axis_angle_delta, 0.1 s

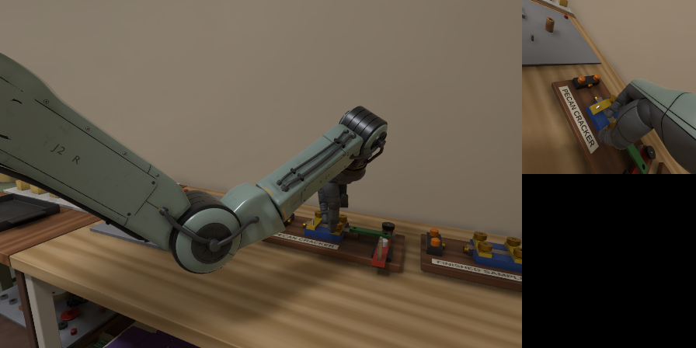R 686 -267 71, 0 -1 -100, 87 49 0, 16, tips 19 31 149, 20 80 150, 8 52 89, -13 48 80. Base. Camera -16 -432 362, 87 43 -24, 44 -90 0

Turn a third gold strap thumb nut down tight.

position: 0.4 -2.9 -0.1; rotation: 0.84 0.53 -0.02 0.4; gripper: 1.5; thumb: 0.2 0.1 0.0; index: 0.0 0.1 0.0; middle: 0.0 0.0 0.0; ring: 0.0 0.0 0.0
base: 0.0 0.0 0.1
